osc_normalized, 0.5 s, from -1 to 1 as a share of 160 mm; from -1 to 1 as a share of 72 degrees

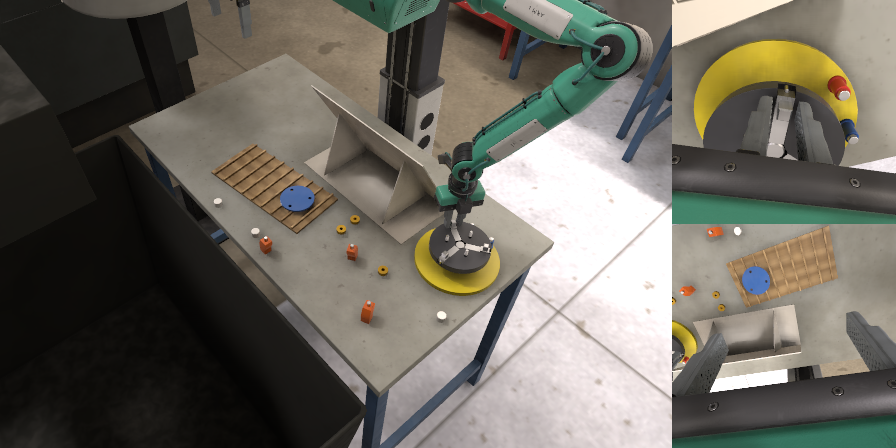R 501 5 1400, 0 0 -100, 0 -100 0, 110. L 222 493 947, 0 0 -100, -88 48 0, 22. Base. Camera 1043 1001 2023, -42 -50 -76, -76 65 -1

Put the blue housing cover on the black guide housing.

[-0.003, -0.001, 0.001, 0.000, 0.000, 0.000, -1.00, 0.257, 0.015, 0.434, -0.001, 0.000, -0.032, -0.55, 0.000, 0.000, 0.000]
